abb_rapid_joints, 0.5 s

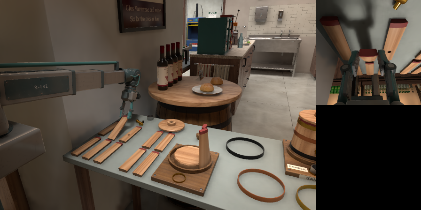R joints 6 82 135 135 -2 -107 -6, 673 -71 81, -42 0 -91, 0 -100 0, 36. Torso joints 702. Base. Camera -225 -718 557, 84 42 -36, 44 -90 -2
MoveAbsJ [5.7,81.7,135.1,135.1,-2.4,-106.6,-5.7], vmax, fine, tool0;
g_MoveTo 36.4;
Set_torso [702.2];
Set_base [0.0,0.0,0.0];

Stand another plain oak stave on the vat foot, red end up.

MoveAbsJ [6.1,85.7,107.9,107.9,-2.6,-110.8,-6.2], vmax, fine, tool0;
g_MoveTo 35.0;
Set_base [0.0,-0.1,0.0];
